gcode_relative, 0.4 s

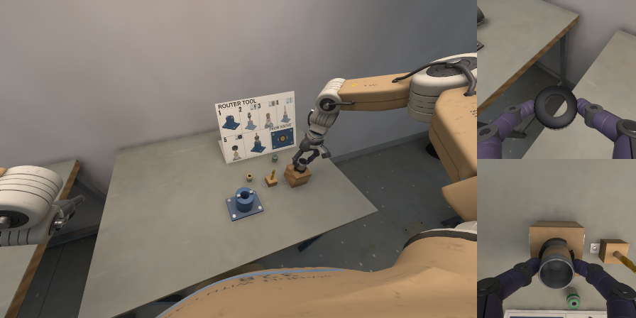R 430 -419 125, 0 0 -100, 1 100 0, 33, tips 0 -25 146, 0 24 147. L 422 400 201, 54 46 -71, 64 -77 0, 42, tips 0 29 145, 0 -30 146. Base. Head -17 48. Camera 92 -25 645, 64 -20 -75, -30 -95 0

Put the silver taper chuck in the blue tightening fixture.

T1 G91 G1 X0.3 Y-0.5 Z9.1 A0.1 B0.0 C-0.7 S16.6
T1 M100 (thumb) 0.0 13.5 -7.4
T1 M100 (index) 0.0 -15.8 -13.3
T2 G91 G1 X0.0 Y0.0 Z0.0 A0.0 B0.0 C0.0 S27.5
